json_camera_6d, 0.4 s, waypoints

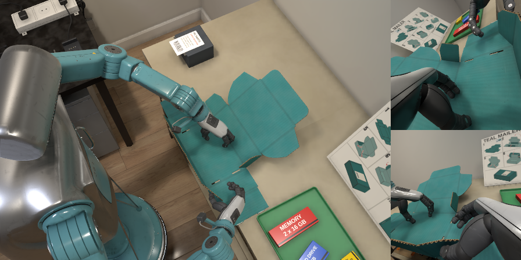R 83 192 1203, -34 -38 86, 89 -43 16, 50, tips 15 14 124, 21 79 125, 4 79 125. L 72 37 1321, 6 46 89, -94 -28 21, 49, tips 14 -14 124, 21 -78 125, 4 -78 125. Base. Camera 1209, -6 -46 -89
{"right": {"position": [0.083, 0.192, 1.203], "rotation": [-0.312, -0.820, -0.480, 0.888, -0.431, 0.159], "gripper": 0.050, "thumb": [0.015, 0.014, 0.124], "index": [0.021, 0.079, 0.125], "middle": [0.004, 0.079, 0.125]}, "left": {"position": [0.072, 0.037, 1.321], "rotation": [-0.343, 0.843, -0.414, -0.937, -0.278, 0.209], "gripper": 0.049, "thumb": [0.014, -0.014, 0.124], "index": [0.021, -0.078, 0.125], "middle": [0.004, -0.078, 0.125]}, "base": [0.000, 0.000, 0.000]}

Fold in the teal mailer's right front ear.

{"right": {"position": [0.092, 0.155, 1.218], "rotation": [-0.312, -0.821, -0.478, 0.889, -0.430, 0.158], "gripper": 0.047, "thumb": [0.015, 0.016, 0.124], "index": [0.021, 0.078, 0.125], "middle": [0.004, 0.078, 0.125]}, "left": {"position": [0.071, 0.043, 1.334], "rotation": [-0.336, 0.844, -0.418, -0.940, -0.272, 0.207], "gripper": 0.034, "thumb": [0.018, -0.026, 0.123], "index": [0.022, -0.078, 0.125], "middle": [0.003, -0.077, 0.125]}, "base": [0.000, 0.000, 0.000]}
